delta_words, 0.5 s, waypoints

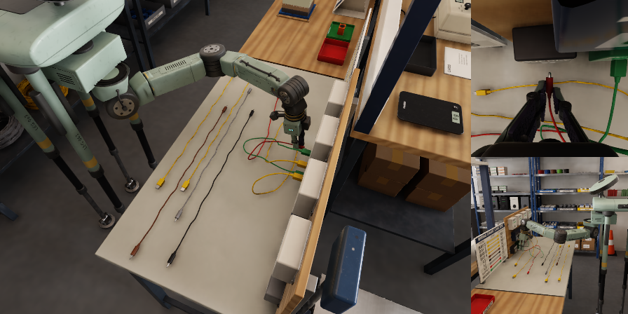R 219 791 670, 21 98 1, -42 10 -90, 12. Base. Camera 1664, 0 79 61, 100 0 0

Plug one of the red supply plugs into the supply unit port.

R right 8 down 2 near 3 ccw 2 close 12
